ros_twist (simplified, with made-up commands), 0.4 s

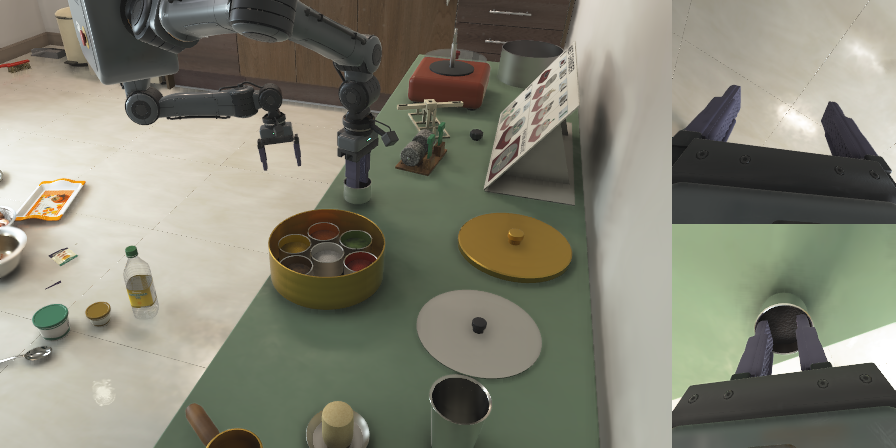R 357 -479 723, 0 0 -100, -89 -45 0, 30. L 386 3 536, 5 -16 -99, -89 44 -12, 94. Base. Camera -236 -1408 1352, 41 72 -56, 87 -50 0

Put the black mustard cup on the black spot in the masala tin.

right_twist: {linear: {x: -0.013, y: -0.016, z: 0.154}, angular: {x: 0.00, y: 0.00, z: 0.00}}
right_gripper: {position: 0.033}
left_twist: {linear: {x: 0.000, y: 0.000, z: 0.000}, angular: {x: 0.00, y: 0.00, z: 0.00}}
left_gripper: {position: 0.094}
cmd_vel: {linear: {x: 0.000, y: 0.000}, angular: {z: 0.000}}
